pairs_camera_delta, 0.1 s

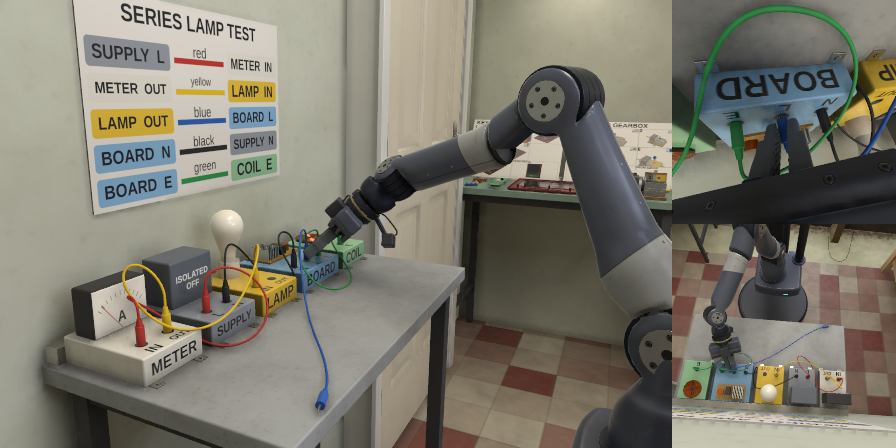R -50 53 1091, -74 62 24, -12 22 -97, 11. Base. Camera 356, 0 -98 -22

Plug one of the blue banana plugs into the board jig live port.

position x=+0 y=+12 z=+3 rotation rx=-0.2 ry=+0.2 rz=-0.8 grip=-11 | base forward=+0 left=+0 turn_left=+0.0
